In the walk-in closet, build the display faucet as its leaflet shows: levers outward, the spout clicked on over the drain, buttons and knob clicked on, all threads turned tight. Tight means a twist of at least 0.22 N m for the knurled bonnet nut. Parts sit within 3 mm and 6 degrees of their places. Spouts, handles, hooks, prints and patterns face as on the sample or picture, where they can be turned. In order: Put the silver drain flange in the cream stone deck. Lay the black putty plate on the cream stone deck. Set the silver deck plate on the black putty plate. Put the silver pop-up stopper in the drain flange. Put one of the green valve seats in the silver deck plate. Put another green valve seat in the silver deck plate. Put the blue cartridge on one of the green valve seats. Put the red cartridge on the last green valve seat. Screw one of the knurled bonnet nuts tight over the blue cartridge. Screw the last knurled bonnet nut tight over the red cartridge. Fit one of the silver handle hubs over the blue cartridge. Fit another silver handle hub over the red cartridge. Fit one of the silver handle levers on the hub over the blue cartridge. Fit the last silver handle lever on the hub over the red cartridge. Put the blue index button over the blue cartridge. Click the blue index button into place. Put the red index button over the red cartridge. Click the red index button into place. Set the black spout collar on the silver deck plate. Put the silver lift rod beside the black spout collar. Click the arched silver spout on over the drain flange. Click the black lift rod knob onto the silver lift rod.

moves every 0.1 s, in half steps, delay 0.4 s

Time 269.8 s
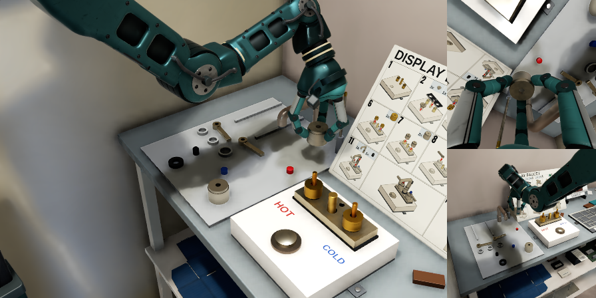C537 R546646459500600500435500576037t500473652i524514652m477514652e483598430

R513488391500496500500
R509496394500496500500
R507500393500496500500
R504506397497496499500
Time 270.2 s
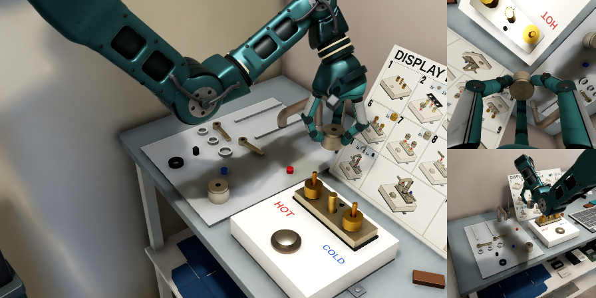C537 R549637439500600500433500574037t500473652i524514652m477514652e484602421

R503510405
R500524431500498500500
R499534458500498500500
R500542481
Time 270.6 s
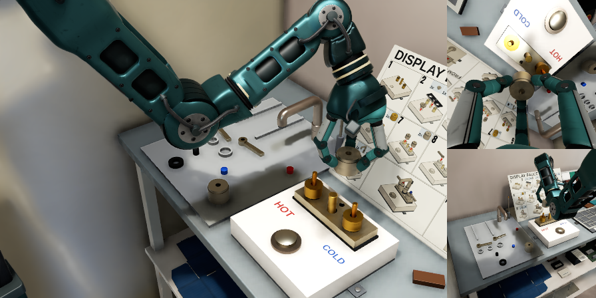C537 R551635417500600501431499572037t500473652i524514652m477514652e483606410

R501544494
R501530502m528483484
hold
hold
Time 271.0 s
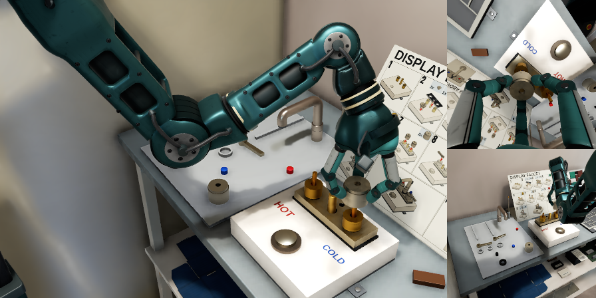C537 R551639402500600501429499571037t500473652i524514652m477514652e480609403

hold
hold
hold
R500502500
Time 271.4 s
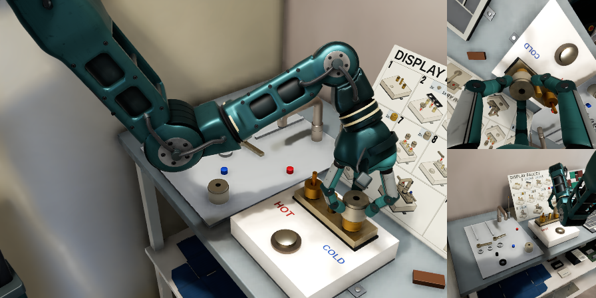C537 R552644401500600500429500571037t500473652i524514652m477514652e478610402

R500504500m528483484
R500506500m528483484
R500508500m528483484
R500510500m528483484
R500512500m528482484
R500512500m527482484
R500512500m527482484
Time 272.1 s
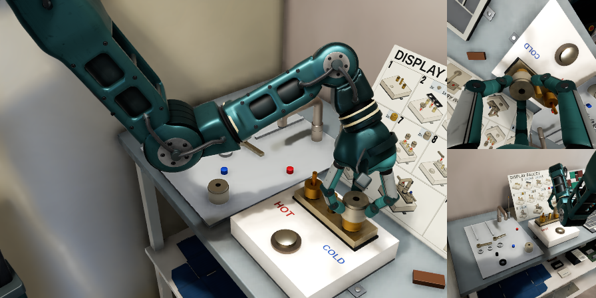C537 R552645401500600500429500571037t500473652i524514652m477514652e478610402

R500512500m527482484
R500512500m527482484
R500512500m527482484
R500514500m527482484
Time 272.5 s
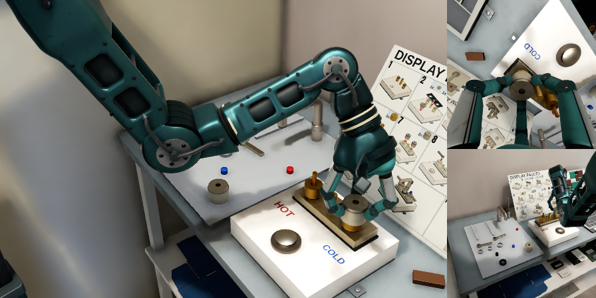C537 R552647401500600500429500571037t500473652i524514652m477514652e477610402

R500514500m527482484
R500514500m527482484
R500512500m527482484
R500512500m527482484
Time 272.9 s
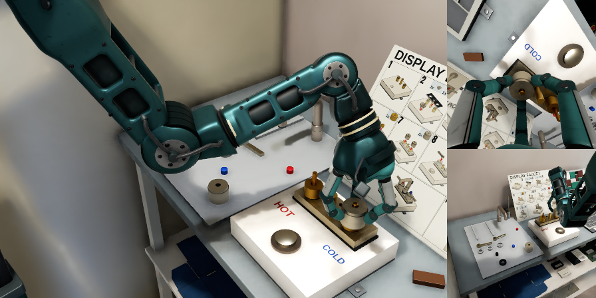C537 R552649401500600500429500571037t500473652i524514652m477514652e477610402

R500512500m527482484
Rm527482484
Rm527482484
Rm527482484
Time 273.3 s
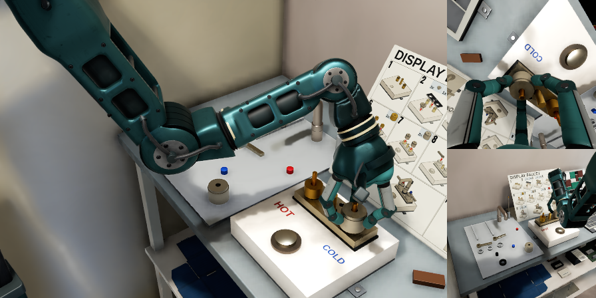C537 R552651401500600500429500571037t500473652i524514652m477514652e476610402

Rm527482484
Rt500517493i479487490m521486489
Rt500506498i493495497m508495497
Rt500499500i501500500m499500500
Rt500499500
Rt500498500i501501500m499501500
Rt500498500i501501500m499501500
Rt500497500i503501500m497501500
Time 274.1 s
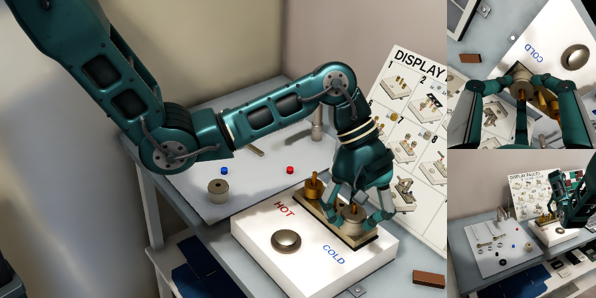C537 R552652401500600500429500571040t500472652i525514652m476514652e476611402

hold
Rt500498500m498501500
Rt500498500m498501500
hold
Ri501500500
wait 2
R498480501
R497458502t500498500i502501500m498501500
R489444512
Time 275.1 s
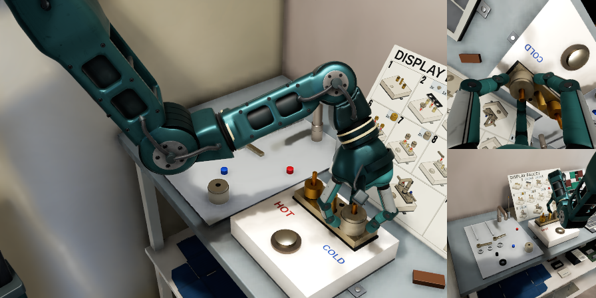C537 R552652401500600500429500571050t500467652i529517652m471517652e476611402

R474446526500498500500
R454454547
R434468560500496500500
R422484567502496499500
